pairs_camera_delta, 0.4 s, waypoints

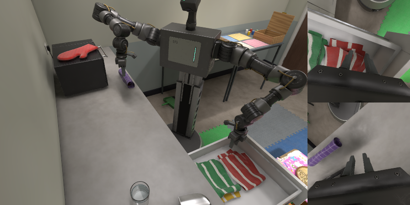R -206 -200 1251, 0 78 63, 8 62 -78, 24. L 491 259 1117, 0 78 63, 85 -33 41, 35. Camera 1739, 0 -78 -63

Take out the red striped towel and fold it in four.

R: position x=+0 y=+0 z=+0 | L: position x=-3 y=+6 z=+4 rotation rx=+0.1 ry=+0.1 rz=+0.1
